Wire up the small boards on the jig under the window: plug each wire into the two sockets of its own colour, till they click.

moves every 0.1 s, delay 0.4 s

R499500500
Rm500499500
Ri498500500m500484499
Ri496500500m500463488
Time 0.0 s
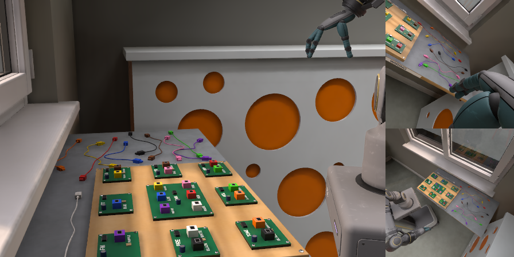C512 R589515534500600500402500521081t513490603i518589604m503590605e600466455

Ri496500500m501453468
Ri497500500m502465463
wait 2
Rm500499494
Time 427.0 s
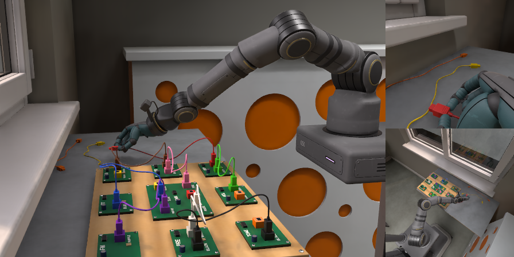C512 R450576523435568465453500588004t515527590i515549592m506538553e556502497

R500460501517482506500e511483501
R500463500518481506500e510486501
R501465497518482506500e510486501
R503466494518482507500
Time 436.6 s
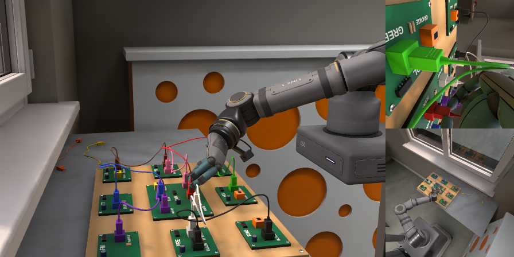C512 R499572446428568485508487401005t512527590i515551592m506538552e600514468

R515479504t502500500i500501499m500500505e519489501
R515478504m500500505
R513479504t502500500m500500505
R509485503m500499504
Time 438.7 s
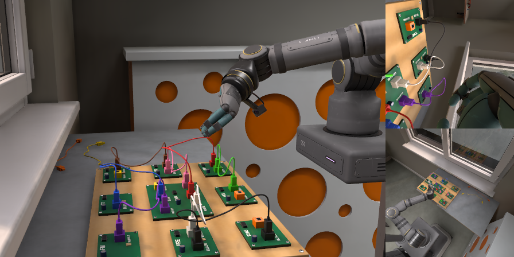C512 R505547447428568485508487401012t515522590i515557592m506536563e610501471

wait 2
R500494501e501496500
R500486501e501488500
R500476501e501479500
R499468501e501471501
R499466501e501469501
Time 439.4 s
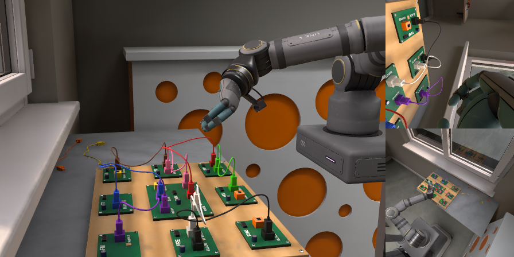C512 R505545447428568485508487401012t515522590i515557592m506536563e610500472

R499467501e501469501
R499471501e501471500
R499478501e500475498
hold
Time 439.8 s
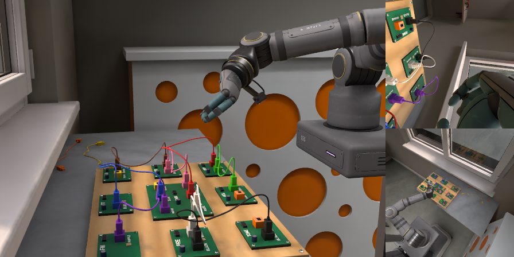C512 R505540447428568485508487401012t515522590i515557592m506536563e610495472

hold
hold
hold
hold
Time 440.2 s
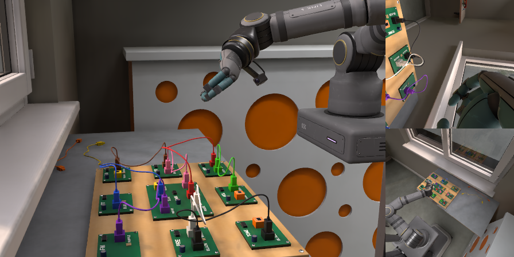C512 R505530447428568485508487401012t515522590i515557592m506536563e610486472

B503499500
B512494500
B527487500
R497501502 B541481500
B551477500
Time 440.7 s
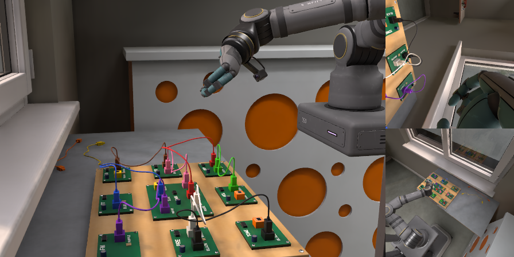C512 R505529447428568485508487401012t515522590i515557592m506536563e610484472

B555475500
B553475500
B545479500
B533485500
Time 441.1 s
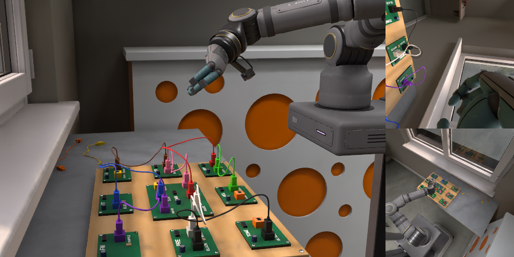C512 R496529450428568485508487401012t515522590i515557592m506536563e600484474

B517492500
hold
hold
hold
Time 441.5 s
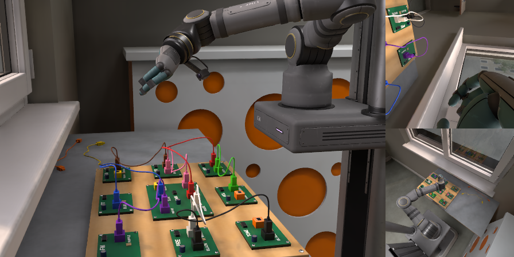C512 R473529455428568485508487401012t515522590i515557592m506536563e579484480

hold
hold
hold
R498501509
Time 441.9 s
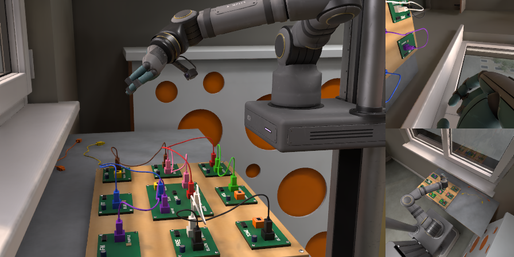C512 R469529456428568485509487401012t515522590i515557592m506536563e574484481

R495502519500501500500
R491504534500504500500
R487506546500509500500e489500500
R485507553501515499500e492502499
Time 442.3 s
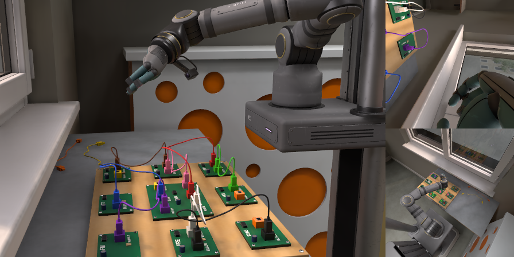C512 R469529456428568485508487401012t515522590i515557592m506536563e574484481

R485508554501520499500e497504498
R485507554502524499500e500504498
R486507553502526499500e502505498
R486507552502527499500
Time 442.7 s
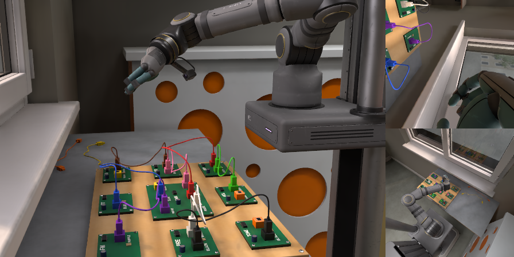C512 R466531466427568488504487401012t515522590i515557592m506536563e572484481

R486507552502528499500
R485507552502528500500
R485507552502528500500e493505498
R485507552502527500500e490506498
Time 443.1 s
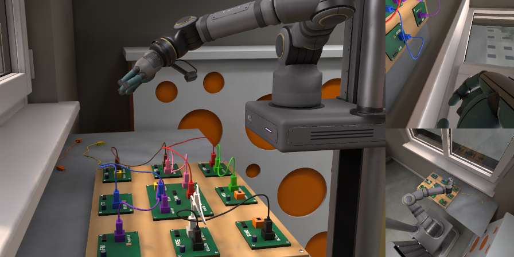C512 R462533482428569507480489403012t515522590i515557592m506536563e571485481

R485507551502527499500e488505498
R484507552502527499500
R484507551502527499500
R484507552502527499500
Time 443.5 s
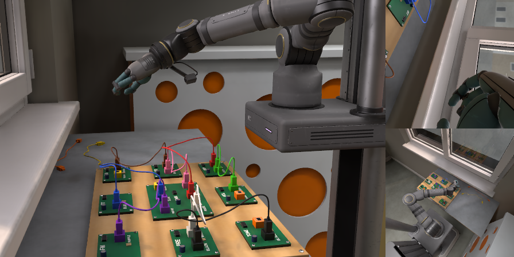C512 R458535498433569528453491412012t515522590i515557592m506536563e570486480

R484507552503527499500e475496505
R484507552502527499500
R484508552502527500500
R484508553502527500500
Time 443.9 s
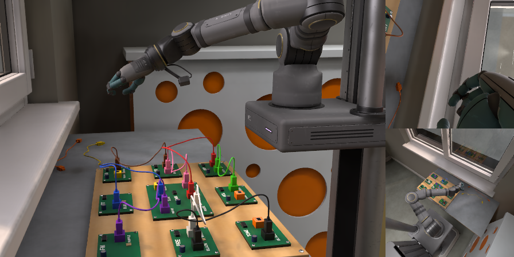C512 R454537514444569547431493428012t515522590i515557592m506536563e566487480

R484508553502527499500
R484508553502527499500
R483507553502526499500
R482505552502526500500
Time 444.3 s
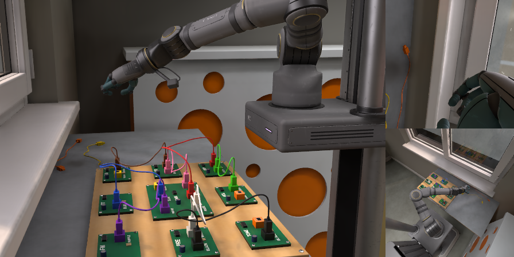C512 R449540530461568562413495450012t515522590i515557592m506536563e558485482

R482505551502526500500
R483510550502527500500
R484518547502527500500
R486530540502527499500
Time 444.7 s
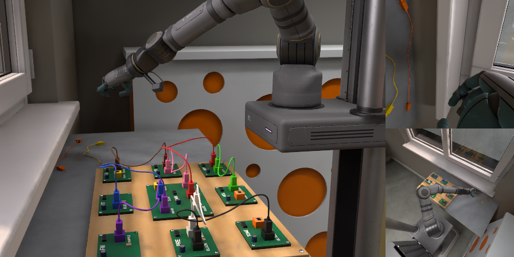C512 R445543546480567572403497476012t515522590i515557592m506536563e545475492

R488540531502527499500
R490549519502527499500
R491556510502526499500
R488560503501521499500
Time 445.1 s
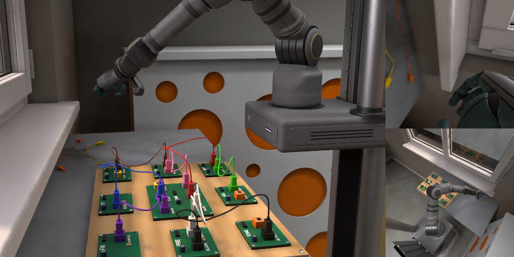C512 R441546561501565576400497503012t515522590i515557592m506536563e531470507

R484560499501516500500
R481552497500509500500
R480542496
R482529496
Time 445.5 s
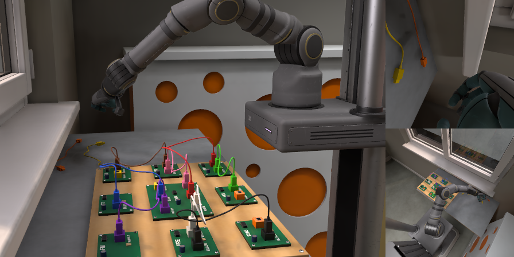C512 R438560567522563574405498531012t515522590i515557592m506536563e518483512

R485519497
R490511498
hold
hold
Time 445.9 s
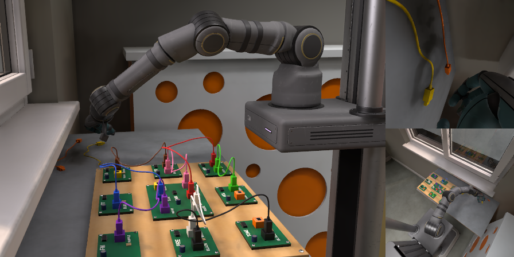C512 R433576566531563572409498541012t515522590i515557592m506536563e510501517

R499500500
hold
hold
hold
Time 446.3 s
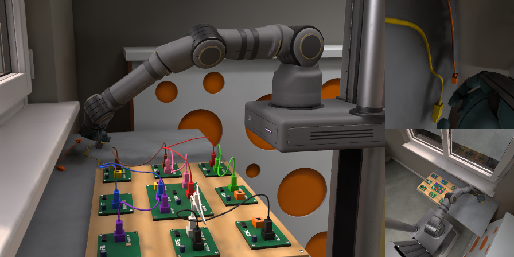C512 R430580565531563571409498541012t515522590i515557592m506536563e508509521

hold
hold
R501500500
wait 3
R498502503499500499500
R496505506499500498500
R496508508
R498509508
R500508507
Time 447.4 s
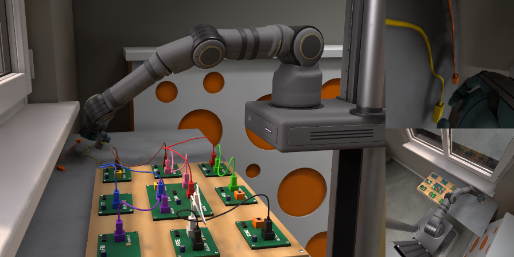C512 R430580565530563572409498541012t515522590i515557592m506536563e508509520

R501507506
hold
R501503503
Ri499500500
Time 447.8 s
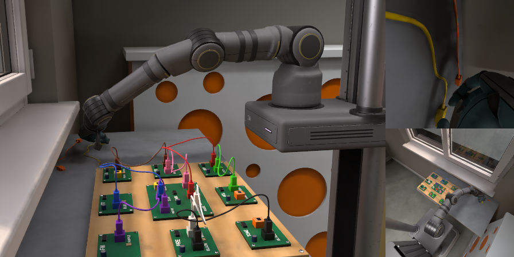C512 R429582567531563571409500541012t515522590i515557592m506536563e507511523

hold
Rt500500501
hold
Rt500502501i500497500
Rt501504500i501495500
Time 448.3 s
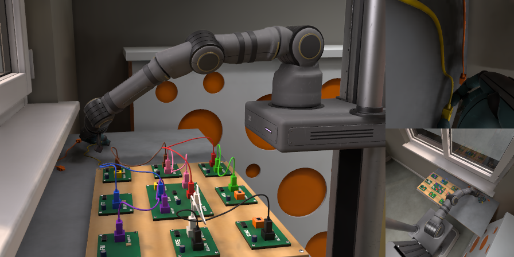C512 R429583568531563571409500541012t514522590i514557591m506536563e507513524

hold
Rt501503500i501495500
Rt501502500i501495500
Ri500495500
Rt500499499i500499499
Rt501503498i501496498m500500498
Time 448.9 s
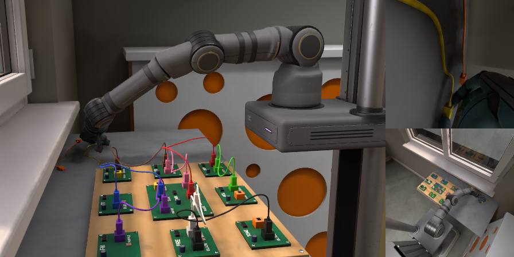C512 R429583568531563571409499541007t514526590i515553591m506536563e507513524

Rt501507497i501494496m500500497
Ri501493496
Rt501508497i501493497m500500497
Rt502509497m500500497
